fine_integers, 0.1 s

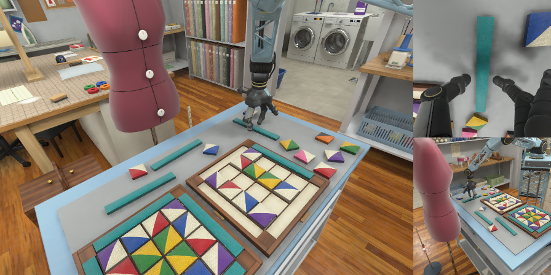R 502 -601 43, 0 0 -100, -54 -84 0, 48, tips 0 -37 176, 30 125 157, 0 34 178, -30 125 157. Base. Camera 499 240 563, 22 -78 -58, -97 -24 -5
50159,-60092,4299,-30133,8755,-8,4766,0,-3677,17586,3034,12488,15683,0,3418,17798,-3034,12488,15687,0,0,0

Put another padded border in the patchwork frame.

50168,-60109,3375,-30137,8758,-9,2699,0,-2477,17586,3034,12427,15680,0,2318,17798,-3034,12414,15666,-3,0,-1
